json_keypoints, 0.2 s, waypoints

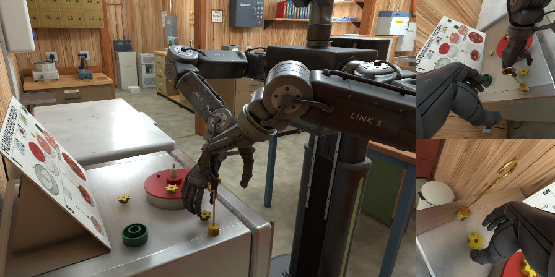R 464 94 38, 0 0 -100, 91 42 0, 45, tips 13 11 104, 17 68 105, 3 68 105, -11 69 102, -23 70 91. L 488 229 184, 0 0 -100, -50 86 0, 47, tips 13 -9 104, 17 -70 106, 3 -69 105, -10 -70 102, -23 -72 92. Base. Camera 756 640 443, -45 -82 -35, -88 48 1
{"right": {"points": [464.5, 93.9, 158.4, 434.9, 80.0, 38.5, 493.5, 107.4, 38.3], "thumb": [12.9, 10.6, 104.1], "index": [17.4, 68.0, 105.1], "middle": [3.2, 67.9, 105.2], "ring": [-10.8, 69.0, 102.3], "little": [-22.8, 70.5, 91.3]}, "left": {"points": [488.3, 229.5, 304.0, 470.8, 258.4, 184.0, 504.6, 200.1, 184.0], "thumb": [12.7, -9.5, 104.2], "index": [17.3, -69.5, 105.6], "middle": [3.0, -69.4, 105.5], "ring": [-10.4, -69.7, 102.2], "little": [-23.1, -72.2, 91.9]}, "base": [0.0, 0.0, 0.000]}

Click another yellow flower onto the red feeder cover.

{"right": {"points": [464.5, 93.2, 136.9, 440.0, 81.8, 16.9, 488.8, 104.5, 16.9], "thumb": [12.9, 16.9, 104.1], "index": [17.4, 61.7, 105.1], "middle": [3.2, 61.5, 105.2], "ring": [-10.8, 62.7, 102.3], "little": [-22.8, 63.0, 91.3]}, "left": {"points": [561.0, 157.8, 246.8, 540.6, 191.5, 126.7, 580.7, 122.8, 127.0], "thumb": [12.7, -3.7, 104.2], "index": [17.3, -75.1, 105.6], "middle": [3.0, -75.3, 105.5], "ring": [-10.5, -75.6, 102.3], "little": [-23.1, -75.7, 91.4]}, "base": [0.0, 0.1, 0.000]}
